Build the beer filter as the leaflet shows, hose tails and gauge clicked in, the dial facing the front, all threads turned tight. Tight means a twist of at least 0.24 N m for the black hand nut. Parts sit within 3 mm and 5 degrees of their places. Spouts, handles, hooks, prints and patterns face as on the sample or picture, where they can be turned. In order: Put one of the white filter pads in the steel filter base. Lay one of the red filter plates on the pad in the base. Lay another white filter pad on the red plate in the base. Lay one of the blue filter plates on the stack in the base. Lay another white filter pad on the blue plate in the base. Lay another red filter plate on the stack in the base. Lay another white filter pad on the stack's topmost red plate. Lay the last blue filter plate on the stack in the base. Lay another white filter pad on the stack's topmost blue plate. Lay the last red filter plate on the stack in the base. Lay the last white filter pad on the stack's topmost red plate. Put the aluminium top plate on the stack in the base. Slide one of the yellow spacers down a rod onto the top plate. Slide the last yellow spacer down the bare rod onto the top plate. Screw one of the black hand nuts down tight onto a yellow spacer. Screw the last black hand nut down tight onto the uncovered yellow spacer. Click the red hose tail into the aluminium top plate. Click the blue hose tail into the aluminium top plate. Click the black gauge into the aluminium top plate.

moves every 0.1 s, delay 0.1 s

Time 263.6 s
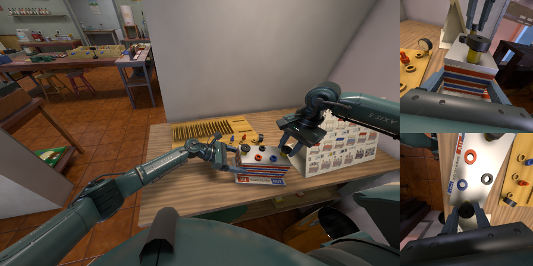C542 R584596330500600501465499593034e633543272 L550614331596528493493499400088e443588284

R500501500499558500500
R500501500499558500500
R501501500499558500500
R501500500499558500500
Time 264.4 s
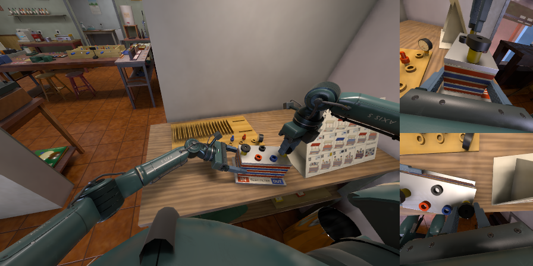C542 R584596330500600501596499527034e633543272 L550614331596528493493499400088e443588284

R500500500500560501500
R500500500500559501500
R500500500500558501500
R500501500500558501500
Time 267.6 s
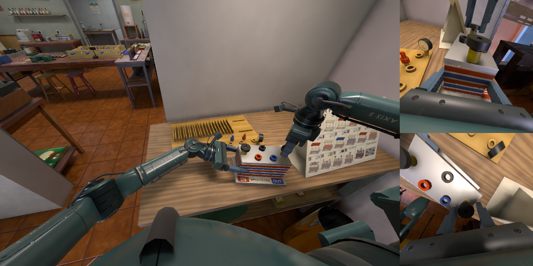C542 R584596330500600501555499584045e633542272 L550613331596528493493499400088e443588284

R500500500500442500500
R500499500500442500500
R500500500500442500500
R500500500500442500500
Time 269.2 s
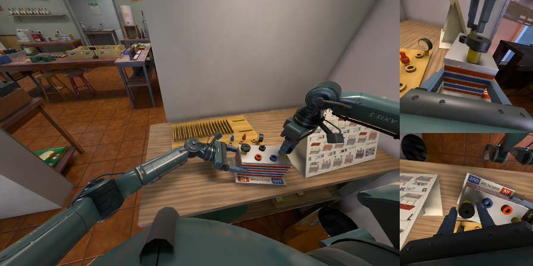C542 R584596330500600501413500451045e633543272 L550613331596528493493499400088e443588284

hold
hold
R500500501500504500500
R500500501500522500500
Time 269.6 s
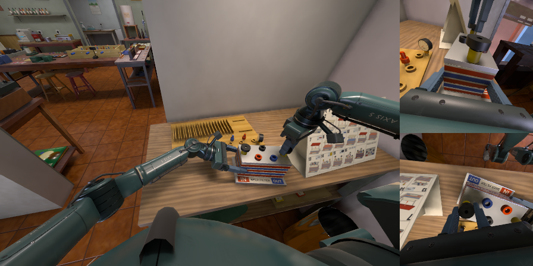C542 R584596330500600501413500451033e633543272 L550613331596528493493499400088e443588284

R500501500500542500490
R500501500500554500500
R500501500500556500500
R500501501500558500500
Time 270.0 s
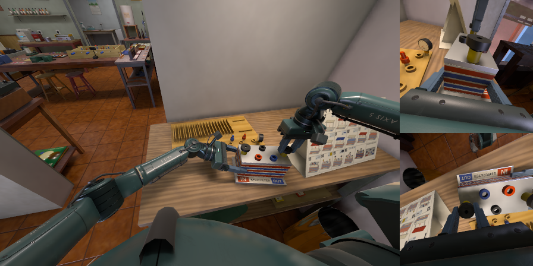C542 R584596330500600501400500509033e633543272 L550613331596528493493499400088e443588284

R500501501499558500500
R501501500499558500500e500497501
R501501500499558500500
R501501500499558500500
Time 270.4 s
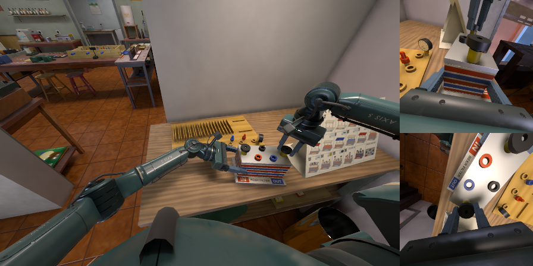C542 R584596330500600501439499579033e633543272 L550614331596528493493499400088e443588284

R501501500499558500500
R501501500499558500500
R501501500500558500500
R501501500500557501500
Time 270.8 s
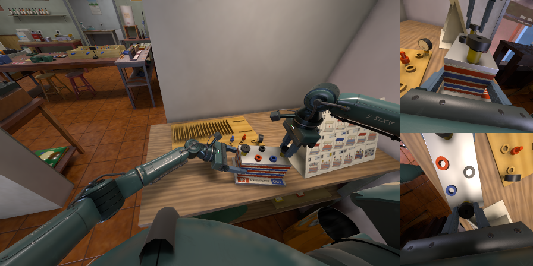C542 R584597330500600501517499598033e633543272 L550614331596528493493499400088e444588284

R501501500500558501500
R501501500500559501500
R501501500500559501500
R501501500500558501500
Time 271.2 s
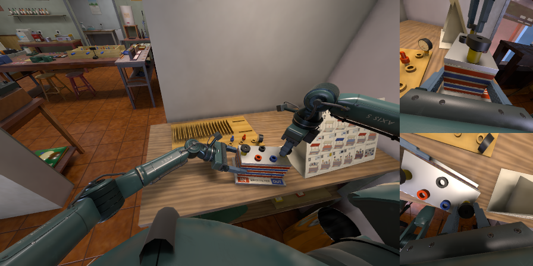C542 R584597330500600501584499554033e633543272 L550614331596528493493499400088e444588284

R501501500500558501500
R500501500500558501500
R500501500500558501500
R500501500500558501500
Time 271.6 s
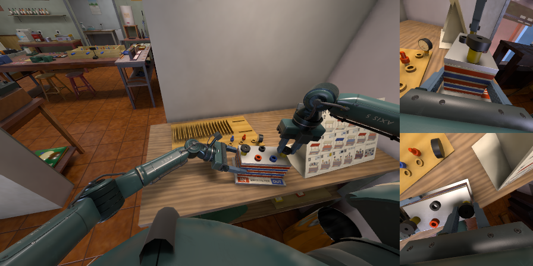C542 R584597330500600501597500474033e633544272 L550614331596528493493499400088e444588284

R500501500500558501500
R500501500500559501500
R500501500500558501500
R500501500500559500500
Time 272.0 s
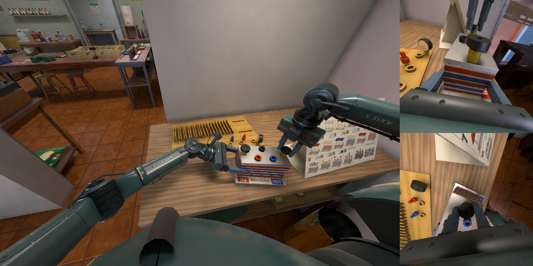C542 R584597330500600500547500411033e633544273 L550614331596528493493499400088e444588284

R500501500500559500500
R500501500500557500500e501496499 Le500501500
R500501500500552500500
R500500500501535500500
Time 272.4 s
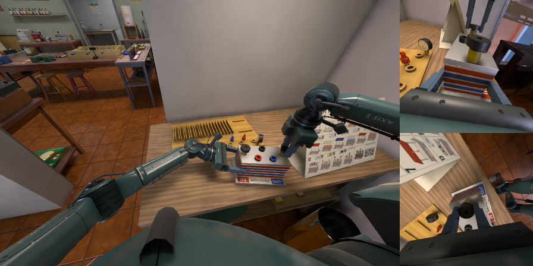C542 R584597330500600500469500405033e633543272 L550614332596528493493499400088e444588284

hold
hold
hold
R500500500500500500513
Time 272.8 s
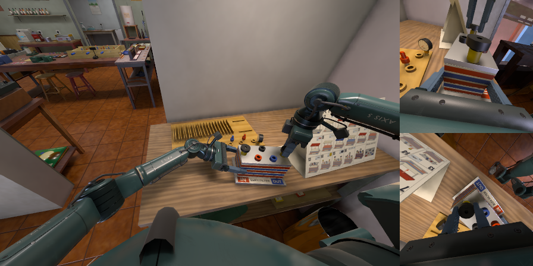C542 R584597330500600501449500414033e633543272 L550614331596528493493499400088e443588284

R500500500500496500500
R500500501501481500500
R500500501501465500500
R500500500500453500500
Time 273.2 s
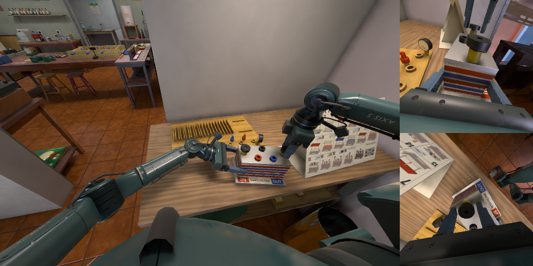C542 R584597330500600501466501406046e633543272 L550614331596528493493499400088e443588284

R500500500500446500500
R500501500500443500500
R500501500501442500500
R500500500501442500500
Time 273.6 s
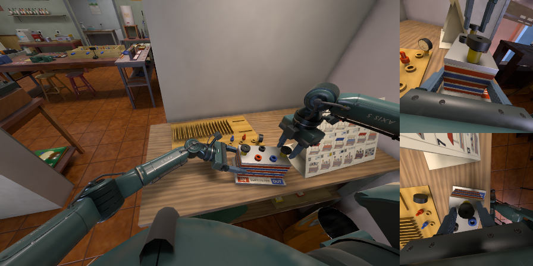C542 R584597330500600500541501409046e633543272 L550614331596528493493499400088e443588284

R500500500500442500500
R500500500500441500500
R500500500500442500500
R500500500500443500500
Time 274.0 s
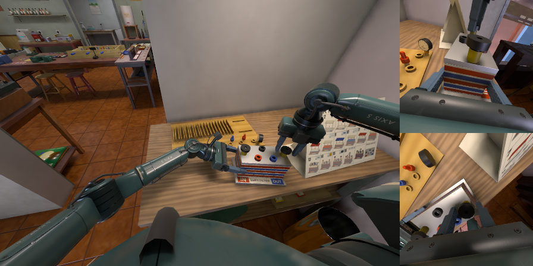C542 R584597330500600501595501469046e633543272 L550614331596528493493499400088e443588284

R500500500500442500500
R500500501500442500500
R500500500500443500500
R500500500500447500500
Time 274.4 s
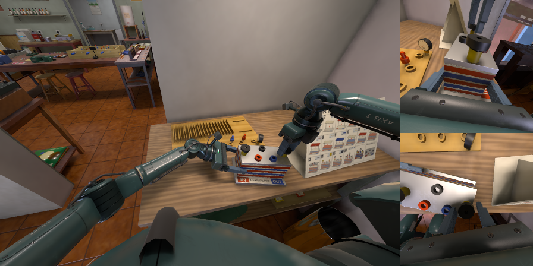C542 R584597330500600501587500548046e633543272 L550614331596528493493499400088e443588284

R500500500500455500500
R501500500500473500500
hold
R500500500
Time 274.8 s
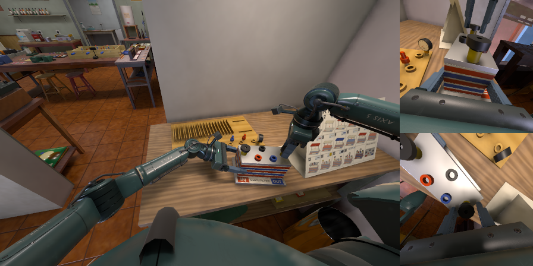C542 R584597330500600501551499586046e633543272 L550614331596528493493499400088e443588284

R500500500500500500480
hold
R500500500
hold
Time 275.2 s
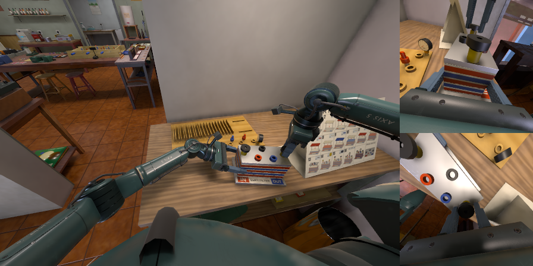C542 R584597330500600501551500586034e633543272 L550614331596528493493499400088e443588284

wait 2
R500500500500503500500
R500500500500515500490
R500500500500530500500
R500500500500544500500
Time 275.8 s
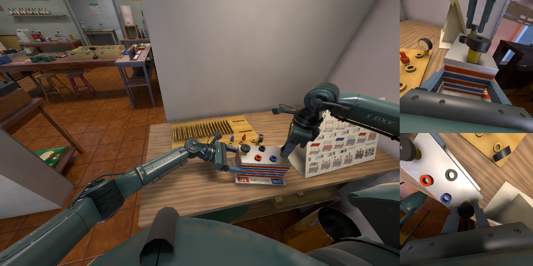C542 R584597330500600500557500582033e633543272 L550614331596528493493499400088e443588284

R500500501500553500500
R500500500500559500490
R500500500500561500500
R500500500500554500491
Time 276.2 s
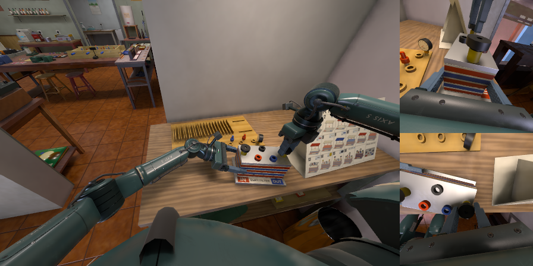C542 R584597330500600501596500529034e633544272 L550614331596528493493499400088e443588284

R500500500500543500500e501499501
R500500500500527500500
hold
hold
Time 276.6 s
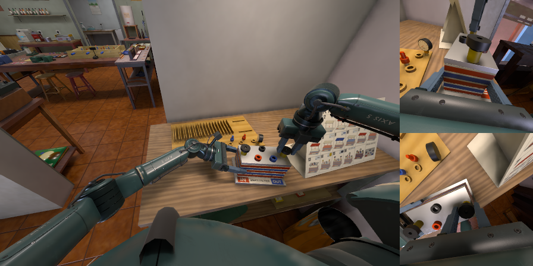C542 R584597330500600501596500473035e633543272 L550614331596528493493499400088e443588284

R500500500500504500500
hold
R500500500500503500514 L500500499500500500522
hold
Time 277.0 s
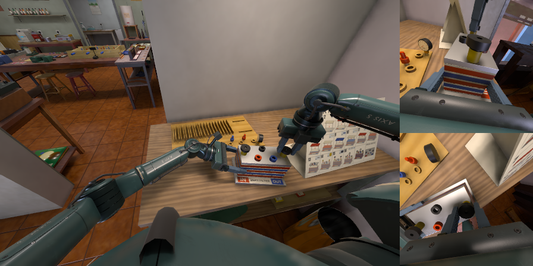C542 R584597330500600501596500471034e633543272 L550614331596528493493499400088e444588284

L500500500
hold
R500499500
R500492501500501500500
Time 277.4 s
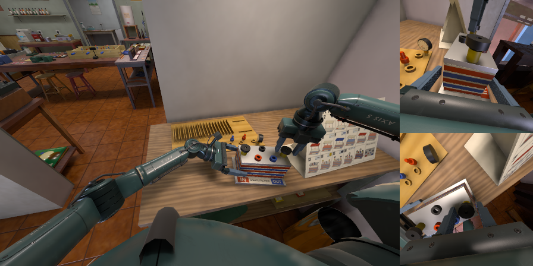C542 R584597330500600501595500469048e633543272 L550614331596528493493499400110e443588284

R499485503500502500483 L499500500
R495480510500505500500 L495498500
R490481520499508500500 L490497501
R484491532499513500500 L481494501
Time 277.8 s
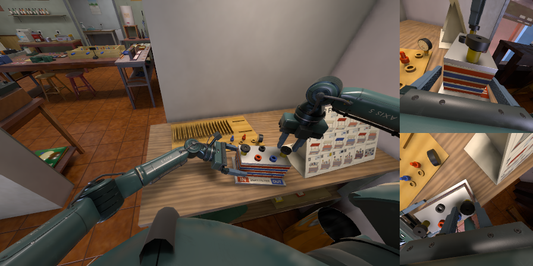C542 R583592332500600501594500465034e632544274 L549614331596528493493499400110e443588284

R479502541500518500500 L475491498
R477507545500520500500 L473487488
R477508546500520499500 L475483475
R477508546500520499500 L478479462500500500500
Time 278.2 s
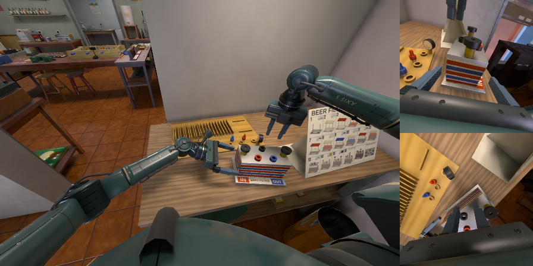C542 R575590347500600500583500445031e623548290 L540610330596528493493500400110e433587283

R478509545501520500500 L481477455
R479511544501519500500 L482475451
R481515539501517500500 L483477455
R486527528500512500500 L487483465
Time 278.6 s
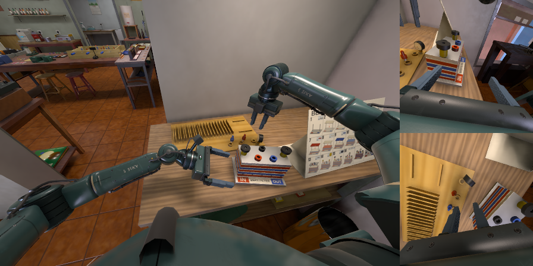C542 R566594366500600499564500423031e609552305 L532601312596529494494500400110e414584278

R493537516501507500500e486511508 L492489477
R498535506501503500500e496509501 L497494489
R500525502
R500513500 L500500499
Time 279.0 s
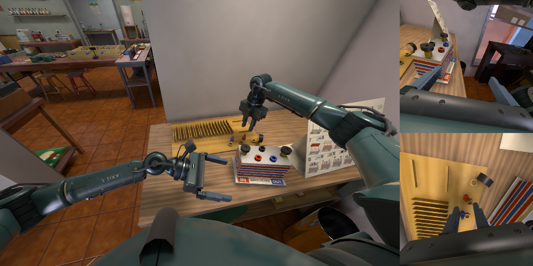C542 R562606374499600499554500416031e601555310 L527596302596528493493500400110e406580275

R500505500
hold
hold
hold
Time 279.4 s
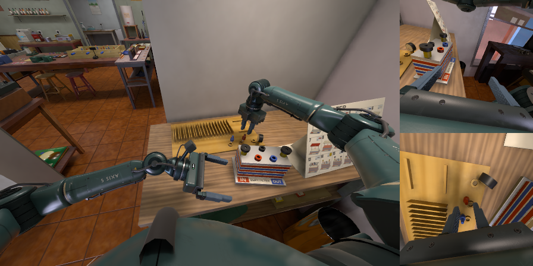C542 R562610374499600500554500416031e601557310 L527595301596528493493499400110e406580275

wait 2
R501504500
R501509500
R501516500
R500522500
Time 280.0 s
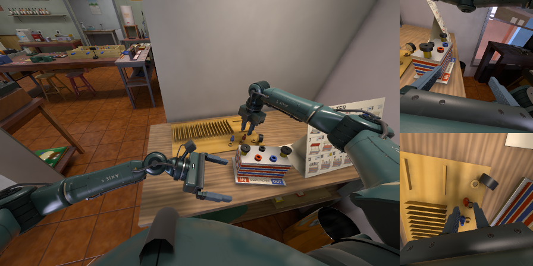C542 R562612374499600500554500416031e601557309 L527596301596528493493499400110e406580275

R500523500
R500521500500500499500
R500515500
R499509500
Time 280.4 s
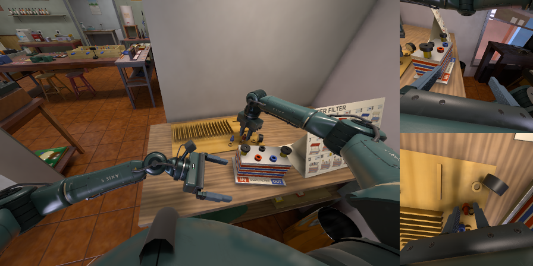C542 R562621374500600500554500416031e600560309 L527596301596528493493499400110e406580275

hold
hold
R501500501500501500479
hold
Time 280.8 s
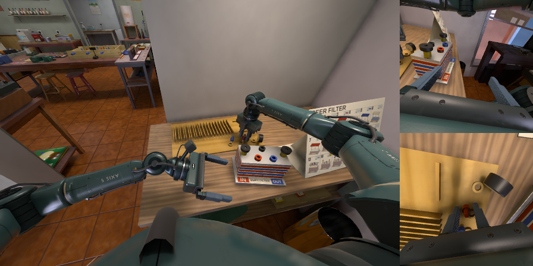C542 R562623374500600500554500416031e600561309 L527595301596528493493499400110e406580275

R500499500
hold
R500498500
R500493500
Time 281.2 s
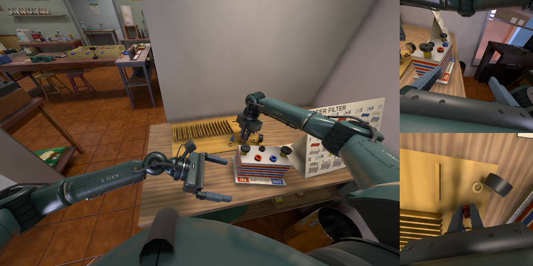C542 R562623374500600500554500416017e600561309 L527595301596528493493499400110e406580275

R500483500
R500468500
R500455500
R499450496500501500500
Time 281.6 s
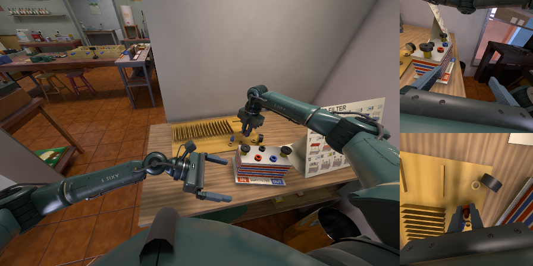C542 R562613374500600500554500416017e601559309 L527596301596528493493499400110e406580275

R499451489500502500500
R498461475500506500500
R497472462500511500500
R497481451499514500500
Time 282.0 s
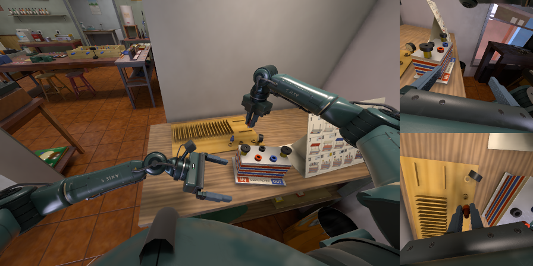C542 R561595367500600501548501412017e605552308 L527596301596528493493499400110e406580275

R496485446499515500500
R496487444499515500500
R496488444499515501500
R496488446499515501500
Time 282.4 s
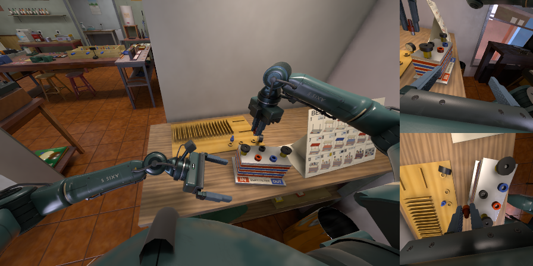C542 R560588345500600501529501404017e615550299 L527595301596528493493499400110e406580275

R496491451499513500500
R496497463499510500500
R498504478499506500500
R499506490
